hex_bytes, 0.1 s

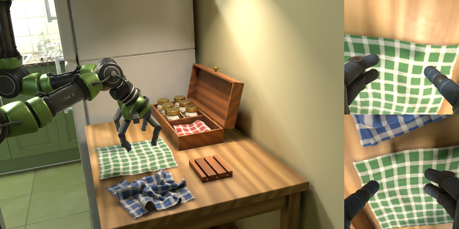R -127 427 980, 1 100 6, -99 2 -16, 62, tips 0 -40 146, 12 39 147, -12 39 147. L -176 451 1173, -1 100 0, 97 1 26, 62, tips 0 40 146, 12 -39 147, -12 -39 146. Base. Camera 522, -2 33 94, 100 7 0

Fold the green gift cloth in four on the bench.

7F682A8747E381F7D380F8008008008008008008008008007FD7D8851800800800806800800800800800800800800800800800800
